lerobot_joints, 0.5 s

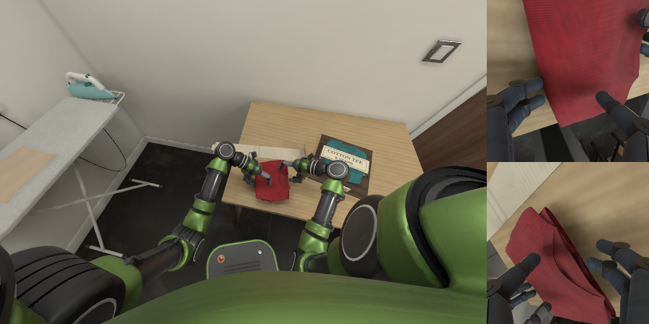R joints 34 -11 123 64 -93 112, 431 -271 62, 28 31 -91, -60 -69 -41, 63, tips 0 -44 145, 12 43 146, -12 30 145. L joints -28 12 97 65 -96 109, 409 -134 60, -18 -37 -91, -39 -82 41, 65, tips 0 44 146, 12 -39 146, -12 -36 146. Torso joints 576. Base. Camera 100 -11 767, 52 -8 -85, -15 -99 0
{"right_j1.pos": 34.2, "right_j2.pos": -11.1, "right_j3.pos": 123.4, "right_j4.pos": 63.7, "right_j5.pos": -93.2, "right_j6.pos": 112.5, "right_grip.pos": 50, "right_thumb_x.pos": 0.0, "right_thumb_y.pos": -43.9, "right_thumb_z.pos": 145.4, "right_index_x.pos": 11.5, "right_index_y.pos": 43.0, "right_index_z.pos": 146.5, "right_middle_x.pos": -11.5, "right_middle_y.pos": 30.3, "right_middle_z.pos": 145.4, "left_j1.pos": -28.3, "left_j2.pos": 11.8, "left_j3.pos": 97.3, "left_j4.pos": 65.0, "left_j5.pos": -96.1, "left_j6.pos": 108.6, "left_grip.pos": 51, "left_thumb_x.pos": 0.0, "left_thumb_y.pos": 44.3, "left_thumb_z.pos": 145.7, "left_index_x.pos": 11.5, "left_index_y.pos": -39.2, "left_index_z.pos": 146.3, "left_middle_x.pos": -11.5, "left_middle_y.pos": -36.2, "left_middle_z.pos": 146.2, "t1.pos": 575.8, "forward.pos": 0.0, "left.pos": 0.0, "turn_left.pos": 0.0}

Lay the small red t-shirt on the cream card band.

{"right_j1.pos": 29.9, "right_j2.pos": -5.2, "right_j3.pos": 124.9, "right_j4.pos": 64.7, "right_j5.pos": -96.3, "right_j6.pos": 119.6, "right_grip.pos": 41, "right_thumb_x.pos": 0.0, "right_thumb_y.pos": -44.4, "right_thumb_z.pos": 145.4, "right_index_x.pos": 11.5, "right_index_y.pos": 43.1, "right_index_z.pos": 146.1, "right_middle_x.pos": -11.5, "right_middle_y.pos": 27.0, "right_middle_z.pos": 146.2, "left_j1.pos": -27.4, "left_j2.pos": 11.5, "left_j3.pos": 105.0, "left_j4.pos": 65.1, "left_j5.pos": -96.1, "left_j6.pos": 116.2, "left_grip.pos": 41, "left_thumb_x.pos": 0.0, "left_thumb_y.pos": 44.7, "left_thumb_z.pos": 145.7, "left_index_x.pos": 11.5, "left_index_y.pos": -20.9, "left_index_z.pos": 144.4, "left_middle_x.pos": -11.5, "left_middle_y.pos": -42.6, "left_middle_z.pos": 146.3, "t1.pos": 575.8, "forward.pos": 0.0, "left.pos": -0.2, "turn_left.pos": 0.0}
